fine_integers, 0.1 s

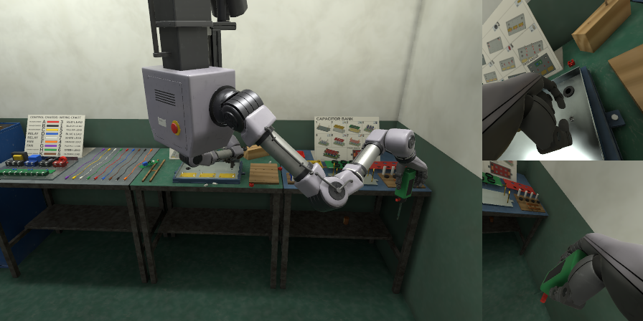R 554 -532 1063, 0 0 -100, 98 -21 0, 35, tips 16 21 124, 23 71 126, 5 71 125, -13 68 121, -32 65 109. L 533 422 826, 2 2 -100, -49 -87 -3, 9, tips 15 -29 108, 22 -63 109, 5 -43 74, -11 -40 66, -27 -37 59. Base. Camera -552 -862 1599, 62 68 -40, 74 -68 -1
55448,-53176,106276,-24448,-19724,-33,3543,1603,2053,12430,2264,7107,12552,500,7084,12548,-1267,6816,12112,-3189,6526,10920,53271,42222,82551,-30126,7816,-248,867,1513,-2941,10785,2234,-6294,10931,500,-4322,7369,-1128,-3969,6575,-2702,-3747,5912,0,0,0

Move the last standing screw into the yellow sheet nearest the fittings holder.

55427,-53200,106367,-24440,-19724,-34,2051,1994,6455,10533,2061,4582,11659,500,5593,12051,-1169,6045,11839,-3208,6516,10921,53450,42201,82511,-30062,7799,-325,839,1518,-2926,10785,2167,-6217,10920,500,-4322,7379,-1140,-3967,6585,-2727,-3741,5920,-7,2,2
